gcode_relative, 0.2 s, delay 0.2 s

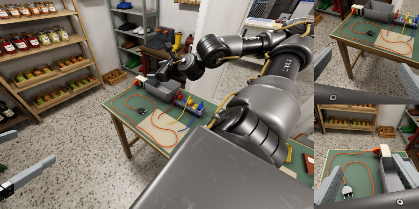R 468 -475 315, 90 -13 -41, 2 -95 32, 81. L 410 19 347, 32 -82 -47, -95 -27 -18, 110. Camera 103 -62 614, 47 -55 -69, -76 -65 0

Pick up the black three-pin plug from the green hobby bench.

T1 G91 G1 X6.0 Y7.5 Z-16.1 A0.7 B2.2 C0.4 S81.0
T2 G91 G1 X-0.1 Y-0.6 Z0.0
